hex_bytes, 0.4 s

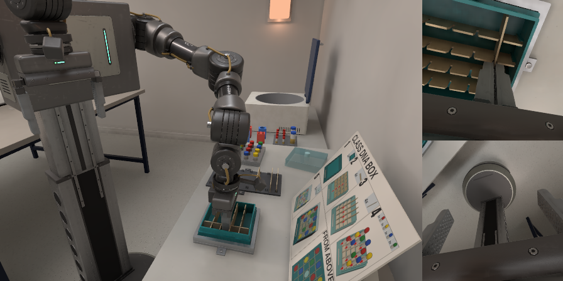R -277 149 471, 0 100 0, -70 0 -71, 110. L 29 488 549, 0 100 0, -28 0 -96, 1. Base. Camera 1391, -1 39 92, 100 3 0

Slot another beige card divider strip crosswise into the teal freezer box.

8008008008008008000007FE8048067FB8157FFEDB800800800
